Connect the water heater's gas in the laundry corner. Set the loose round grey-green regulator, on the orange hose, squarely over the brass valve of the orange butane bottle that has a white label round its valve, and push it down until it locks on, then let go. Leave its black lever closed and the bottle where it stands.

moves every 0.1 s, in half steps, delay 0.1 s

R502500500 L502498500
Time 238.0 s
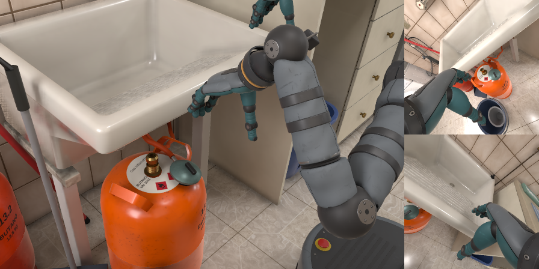C538 R543598485500600500428500570096t515488623i521606624m504606625r487607622l472604602e612558511 L513611407500600500572500430096t515512623i521394624m504394625r487393622l472396602e554610352

R502498500 L502502500
Re499506496 L502508500e500508500
Re499510494 L504516501e500516500
R504498499e501514494 L504522501e498524500
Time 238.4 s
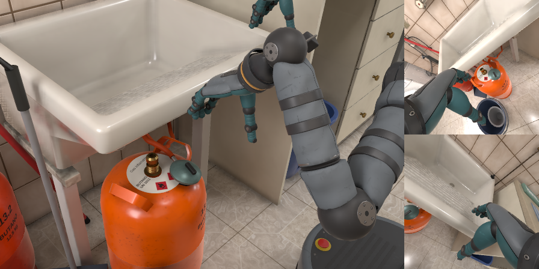C538 R543598485500600500429500570096t515488623i521606624m504606625r487607622l472604602e612559511 L513612407500600500572500430096t515512623i521394624m504394625r487393622l472396602e554611352

Re501516492 L502528500e498530500
Re500520490 L502532500e498534500
Re500522488 L502534500e498536500
Re500522488 L502534500e500536500
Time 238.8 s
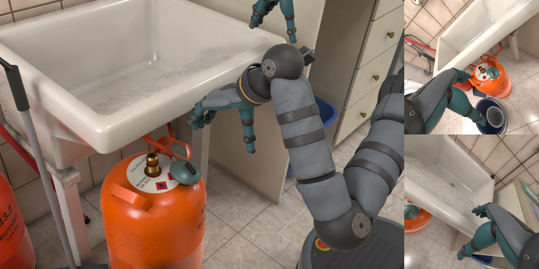C538 R543598485500600500428500570096t515488623i521606624m504606625r487607622l472604602e613562509 L513619407500600500572500430096t515512623i521394624m504394625r487393622l472396602e554617352

Re500522488 L502534500e500534500
Re500520488 L502532500e500532500
Re500518488 L502526500e500528500
R502500500e498514490 L502518500e500520500
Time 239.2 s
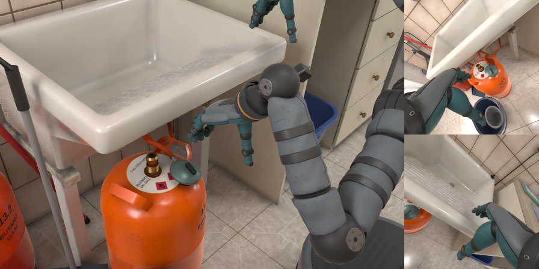C538 R543598485501600500429500570096t515488623i521606624m504606625r487607622l472604602e613567507 L513627407500600500572500430096t515512623i521394624m504394625r487393622l472396602e554625352

Re499510494 L502512500e500514500
hold
hold
hold
